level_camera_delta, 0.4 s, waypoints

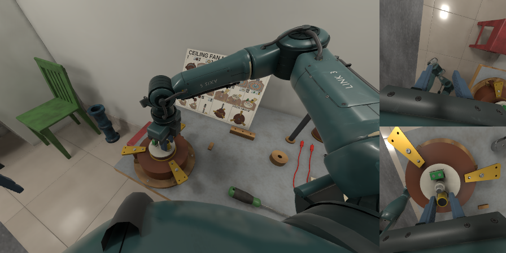R -77 394 303, -5 100 3, 45 -1 89, 29. L -408 330 101, 0 100 0, 44 0 90, 46. Base. Head -18 46. Camera 512, 0 72 70, 100 0 0

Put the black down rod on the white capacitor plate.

R500488500 L500500500 B500500500
